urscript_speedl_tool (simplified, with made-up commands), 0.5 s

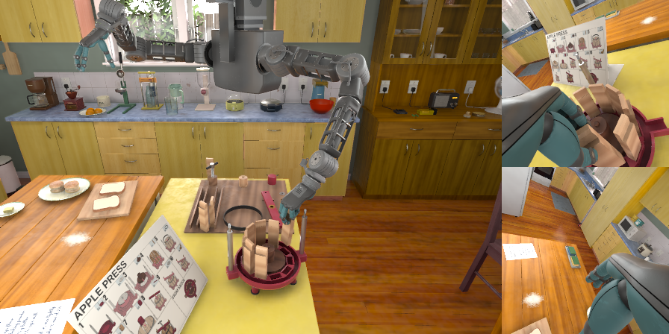R -583 167 1225, 0 100 0, -67 0 -74, 96, tips 15 -12 123, 21 106 124, 4 106 125, -13 107 122. L 130 622 878, -6 99 10, 81 -1 59, 13, tips 15 -31 124, 23 -59 126, 6 -59 126, -10 -43 56. Base. Camera 1692, 0 44 90, 100 0 0

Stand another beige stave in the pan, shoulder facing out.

right: speedl(in_tool([0.000, 0.000, 0.000, 0.00, 0.00, 0.00]), a=5)
right: rq_move(0)
right: set_thumb([0.000, 0.000, 0.000])
right: set_index([0.000, 0.000, 0.000])
right: set_middle([0.000, 0.000, 0.000])
right: set_ring([0.000, 0.000, 0.000])
left: speedl(in_tool([-0.001, -0.001, 0.009, 0.00, 0.00, 0.00]), a=5)
left: rq_move(255)
left: set_thumb([0.000, 0.000, 0.000])
left: set_index([0.000, 0.000, 0.000])
left: set_middle([0.000, 0.000, 0.000])
left: set_ring([0.000, 0.000, 0.000])
set_base([0.000, 0.000, 0.000])
